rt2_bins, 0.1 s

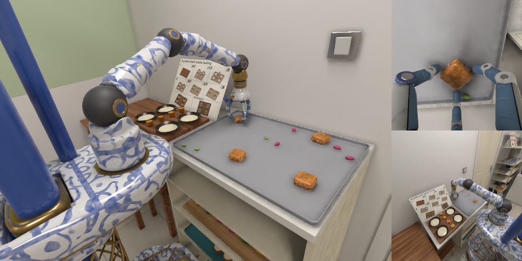R 654 25 28, 1 0 -100, 57 82 1, 70, tips 0 -43 147, 37 21 146, -37 21 147. Base. Camera -90 -569 460, 54 70 -46, 75 -65 -11

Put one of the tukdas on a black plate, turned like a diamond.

0 128 128 127 128 128 128 130 128 128 128 128 128 128 128 128 128 128 128 128
